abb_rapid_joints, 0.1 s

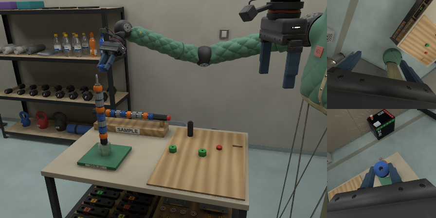R joints 68 33 -45 74 -102 71 -23, 1049 -213 1231, 45 54 -71, 77 -64 0, 37. L joints 142 76 -123 123 108 -98 44, 573 444 1344, 0 0 -100, 0 -100 0, 110. Torso joints 811. Base. Camera 861 1014 1503, -6 -93 -37, -100 7 -2
T_ROB_R: MoveAbsJ [67.7,32.7,-45.3,73.6,-102.4,70.9,-22.6], vmax, fine, tool0;
T_ROB_R: g_MoveTo 37.3;
T_ROB_L: MoveAbsJ [141.8,76.4,-123.5,122.8,108.3,-98.3,44.3], vmax, fine, tool0;
T_ROB_L: g_MoveTo 110.0;
Set_torso [811.1];
Set_base [0.0,0.0,0.0];

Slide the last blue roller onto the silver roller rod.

T_ROB_R: MoveAbsJ [67.8,32.5,-45.3,73.4,-102.4,70.9,-22.6], vmax, fine, tool0;
T_ROB_R: g_MoveTo 26.5;
T_ROB_L: MoveAbsJ [141.8,76.4,-123.5,122.7,108.3,-98.3,44.3], vmax, fine, tool0;
Set_base [0.0,0.1,0.0];
